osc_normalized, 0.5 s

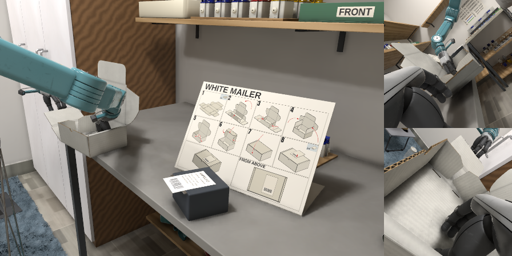R 496 -22 818, 14 1 -99, 0 100 1, 31, tips 15 23 124, 21 70 125, 4 69 125. L 426 321 859, 11 -46 -88, -20 86 -47, 60, tips 16 -9 125, 21 -84 125, 4 -84 125. Base. Camera 27 -1091 1269, 60 73 -33, 77 -63 2

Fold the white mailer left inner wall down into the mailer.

[0.000, 0.000, 0.000, 0.000, 0.000, 0.000, 0.52, -0.005, -0.054, 0.015, 0.000, 0.034, 0.010, 0.000, 0.018, 0.006, 0.013, 0.003, -0.003, 0.000, 0.000, 0.000, -0.26, 0.000, 0.000, 0.000, 0.000, 0.000, 0.000, 0.000, 0.000, 0.000, 0.000, 0.000, 0.000]
